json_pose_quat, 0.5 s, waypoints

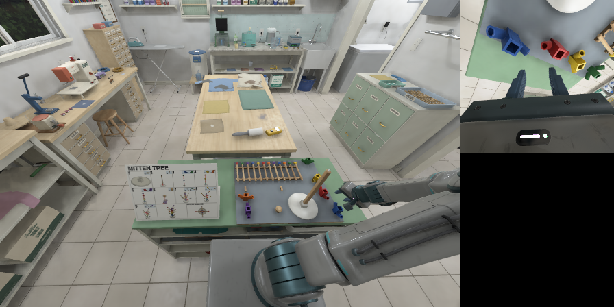R 378 -412 906, 43 -9 -90, 71 65 27, 40. Base. Camera 4 149 1604, 69 -1 -72, -1 -100 0
{"arm": {"position": [0.378, -0.412, 0.906], "rotation": [0.218, 0.416, 0.882, 0.049], "gripper": 0.040}, "base": [0.000, 0.000, 0.000]}

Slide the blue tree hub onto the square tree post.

{"arm": {"position": [0.309, -0.403, 0.895], "rotation": [0.359, 0.086, 0.929, -0.003]}}
